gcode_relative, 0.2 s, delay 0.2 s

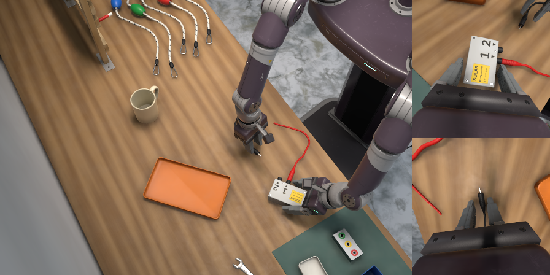R 483 -33 36, -1 17 -99, 100 10 0, 29. L 504 166 26, 30 -60 -74, -90 -44 -1, 78. Camera 971 422 1350, -26 -38 -88, -77 63 -4

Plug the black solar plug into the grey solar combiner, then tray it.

T1 G91 G1 X0.2 Y0.6 Z-3.8 A0.1 B-0.2 C0.0 S28.8
T2 G91 G1 X0.5 Y-1.1 Z-1.1
